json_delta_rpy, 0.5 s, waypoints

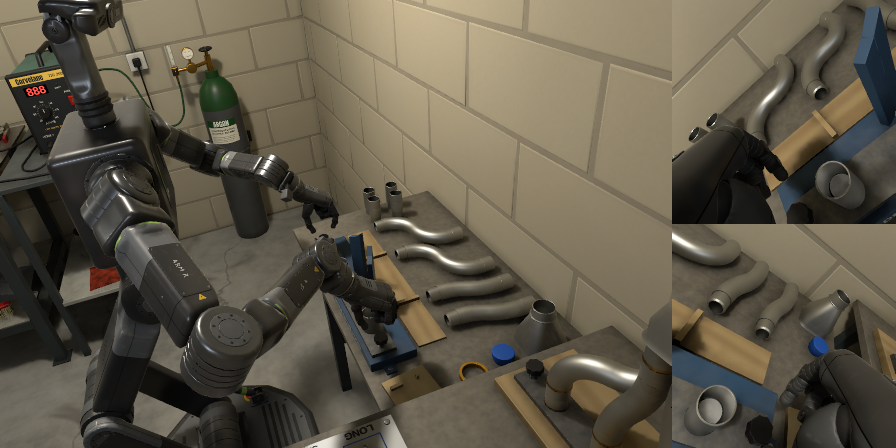R 416 -288 107, 0 1 -100, 99 -17 0, 26, tips 15 18 124, 15 75 125, 7 43 74, -10 41 66, -22 39 59. L 417 128 109, 0 0 -100, -100 8 0, 26, tips 15 -18 124, 15 -75 125, 6 -43 75, -10 -40 66, -21 -39 60. Base. Camera 183 -1059 876, 19 82 -53, 94 -30 -13

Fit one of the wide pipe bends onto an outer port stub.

{"right": {"position": {"x": -1.0, "y": -1.6, "z": 0.5}, "thumb": {"thumb_x": -0.7, "thumb_y": -0.2, "thumb_z": -0.3}, "index": {"index_x": 0.0, "index_y": -0.2, "index_z": 0.0}, "middle": {"middle_x": 0.0, "middle_y": 0.0, "middle_z": 0.1}, "ring": {"ring_x": 0.0, "ring_y": 0.0, "ring_z": 0.2}, "little": {"little_x": 0.2, "little_y": 0.0, "little_z": 0.0}}, "left": {"position": {"x": -1.0, "y": -0.1, "z": 0.4}, "thumb": {"thumb_x": 0.0, "thumb_y": 0.1, "thumb_z": -0.1}, "index": {"index_x": -0.2, "index_y": 0.0, "index_z": -0.1}, "middle": {"middle_x": -0.1, "middle_y": 0.0, "middle_z": 0.1}, "ring": {"ring_x": -0.2, "ring_y": -0.1, "ring_z": -0.4}, "little": {"little_x": 0.3, "little_y": 0.0, "little_z": 0.0}}, "base": {"forward": 2.0, "left": 0.0, "turn_left": 0.0}}
